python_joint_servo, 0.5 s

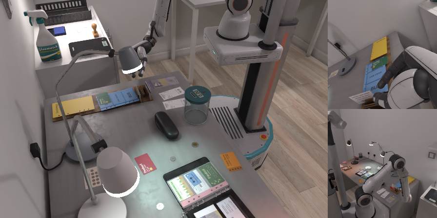R joints 12 43 125 94 70 -107, 581 151 80, 0 90 -43, 99 -6 -14, 2, tips 21 49 177, 23 83 178, 9 62 106, -14 57 93, -31 55 84. Torso joints 506. Base. Camera 618 1254 809, -11 -74 -66, -99 16 -1
arm.servo_j([0.208, 0.753, 2.179, 1.640, 1.218, -1.860])
arm.gripper.move(0.002)
arm.move_thumb(0.021, 0.049, 0.177)
arm.move_index(0.023, 0.083, 0.178)
arm.move_middle(0.009, 0.062, 0.106)
arm.move_ring(-0.014, 0.057, 0.093)
arm.move_little(-0.031, 0.055, 0.084)
torso.move(0.506)
base.move(0.000, 0.000, 0.000)

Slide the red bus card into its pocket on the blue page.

arm.servo_j([0.249, 0.849, 2.262, 1.648, 1.518, -2.364])
arm.move_thumb(0.021, 0.050, 0.177)
arm.move_index(0.023, 0.082, 0.178)
arm.move_middle(0.009, 0.062, 0.105)
arm.move_little(-0.030, 0.055, 0.084)
